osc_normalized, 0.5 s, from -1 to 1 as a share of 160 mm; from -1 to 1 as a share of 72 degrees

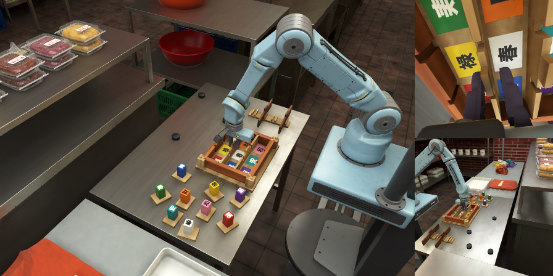R 504 142 62, 0 -1 -100, -100 1 0, 18. Camera 142 1046 938, 35 -67 -66, -88 -48 3

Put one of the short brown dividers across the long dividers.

[0.004, -0.046, 0.332, 0.000, 0.000, 0.000, 0.50]
